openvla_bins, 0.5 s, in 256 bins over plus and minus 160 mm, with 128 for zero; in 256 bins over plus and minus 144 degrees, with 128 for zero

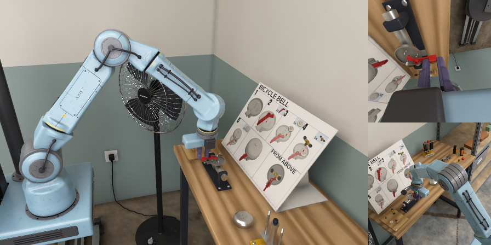R 72 111 991, -3 82 57, -96 13 -24, 14. Camera 642, 1 -89 -45

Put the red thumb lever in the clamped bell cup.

129 136 132 128 128 128 31
